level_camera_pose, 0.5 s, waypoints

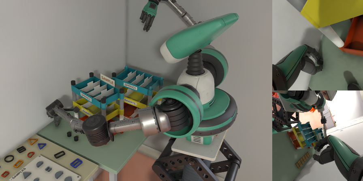R 76 545 1512, -32 95 -2, -11 -6 -99, 16, tips 15 31 124, 24 63 126, 6 62 126, -10 41 66, -22 39 60. L -387 959 1184, -18 98 9, 18 12 -98, 24, tips 15 -26 125, 23 -65 126, 6 -65 126, -10 -40 66, -22 -39 60. Base. Camera 978, 2 53 84, 100 -3 0
R519636628468595498489494401016t500500500i500500500m500500500r500500500l500500500 L403740546482598509518512402024t500500500i500500500m500500500r500500500l500500500 B500500500

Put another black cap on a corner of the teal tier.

L403740546482598509518512402001t500493499i500507499m500507500r500501500l500500499
